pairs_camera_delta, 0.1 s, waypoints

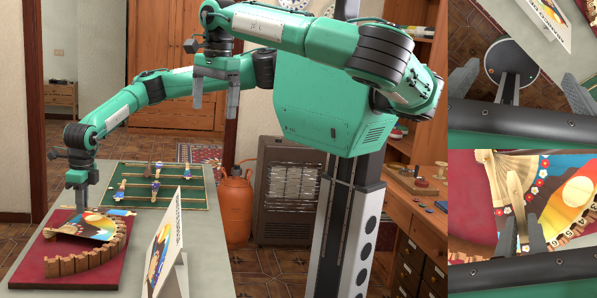R -401 165 1343, -7 96 28, 11 -27 96, 15. L -23 -94 1099, -7 96 27, -66 -25 70, 110. Base. Camera 672, 7 -96 -27

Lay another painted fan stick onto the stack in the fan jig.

R: position x=-42 y=+19 z=-41 rotation rx=-0.7 ry=+11.8 rz=+4.2 grip=-15 | L: position x=+0 y=+0 z=+0 rotation rx=+0.0 ry=+0.0 rz=-0.1 | base forward=+0 left=+0 turn_left=+0.0
